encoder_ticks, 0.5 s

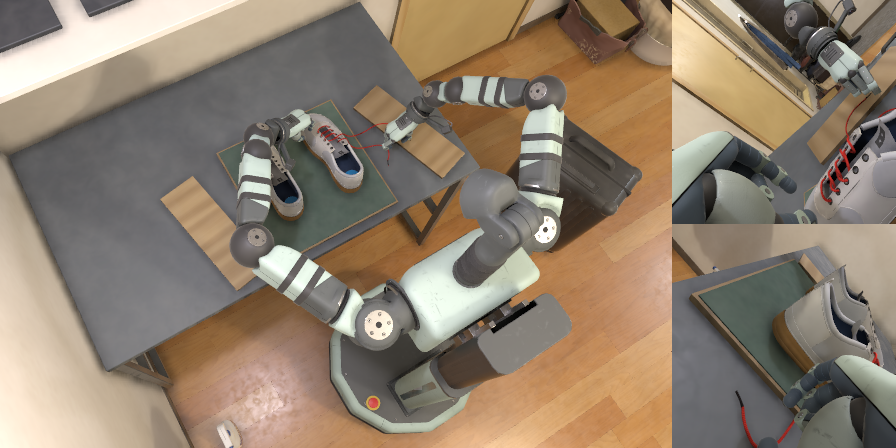R joints 121 37 29 96 9 -36 -104, 491 -173 816, 0 0 -100, 6 100 0, 19, tips 14 18 91, 14 60 92, 5 37 62, -8 33 56. L joints 106 33 68 75 24 -37 -95, 597 62 928, 5 -29 -96, -27 92 -29, 9, tips 13 -24 104, 13 -55 105, 5 -37 63, -8 -34 56. Torso joints 640. Base. Camera -35 455 2260, 26 -23 -94, -52 -85 6
3429,2470,2383,3145,2154,1643,863,19,14,18,91,14,60,92,5,37,62,-8,33,56,3250,2422,2824,2897,2319,1624,968,9,13,-24,104,13,-55,105,5,-37,63,-8,-34,56,640,0,0,2048

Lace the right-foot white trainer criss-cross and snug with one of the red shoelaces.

3419,2475,2350,3057,2140,1545,808,13,14,20,91,15,57,91,5,37,63,-8,34,55,3250,2422,2824,2897,2319,1624,968,9,13,-23,104,13,-56,105,5,-37,62,-8,-34,55,640,0,0,2048
